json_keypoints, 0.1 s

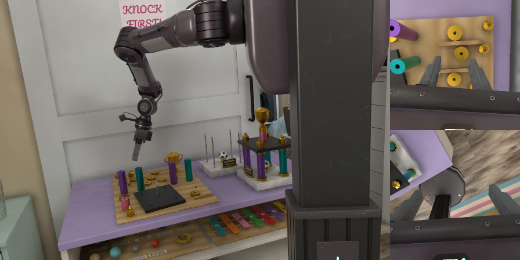R 406 -176 336, 0 0 -100, 0 -100 0, 110. L 428 605 120, -10 34 -93, 96 28 0, 45. Base. Camera -740 181 459, 97 14 -21, 12 -99 -9
{"right": {"points": [406.7, -175.4, 455.8, 406.5, -110.6, 335.7, 406.5, -240.6, 335.9]}, "left": {"points": [440.2, 563.9, 231.6, 459.2, 614.1, 119.4, 396.7, 596.1, 119.7]}, "base": [0.0, 0.0, 0.000]}

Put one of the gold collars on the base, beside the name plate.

{"right": {"points": [407.0, -175.8, 455.6, 406.7, -110.8, 335.6, 406.6, -240.8, 335.6]}, "left": {"points": [426.8, 601.4, 209.7, 445.0, 655.9, 99.4, 382.4, 637.9, 99.4]}}
